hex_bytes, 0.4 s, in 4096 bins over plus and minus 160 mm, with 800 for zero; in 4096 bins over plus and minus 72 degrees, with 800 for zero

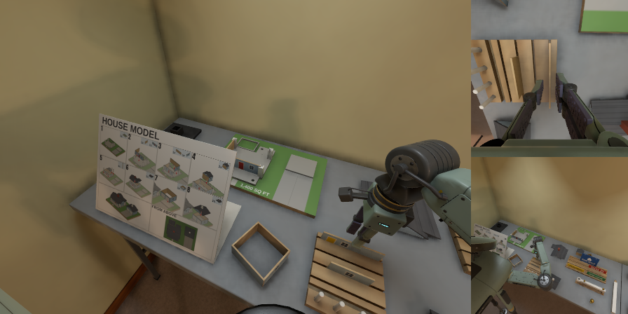R 298 472 237, 0 100 0, 43 0 90, 22. Base. Camera 1316, 0 67 74, 100 0 0

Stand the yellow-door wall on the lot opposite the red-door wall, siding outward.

7E980A932800800800D11800800800
